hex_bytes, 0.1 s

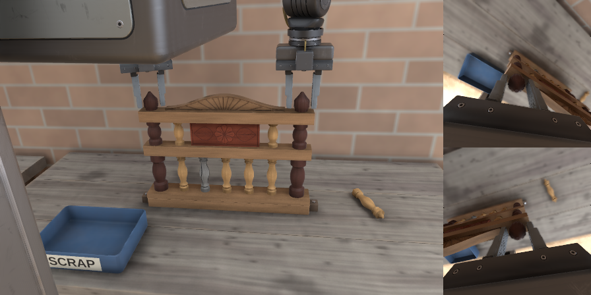R 164 223 726, 0 100 0, 98 0 -18, 41. L -171 223 775, 0 100 1, 98 0 22, 41. Camera 495, -2 41 91, 100 4 0

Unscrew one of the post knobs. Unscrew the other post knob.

8027FE7F980C7FC870D8180080080080B801875DBB
